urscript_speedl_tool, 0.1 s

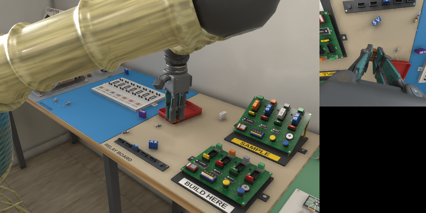R 48 452 819, 0 100 0, -43 0 90, 12. Base. Camera 556, 0 46 89, 100 0 0

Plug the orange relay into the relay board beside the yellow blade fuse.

speedl(in_tool([-0.062, -0.241, 0.008, -0.04, 0.01, -0.63]), a=5)
rq_move(239)
set_base([0.000, 0.000, 0.00])
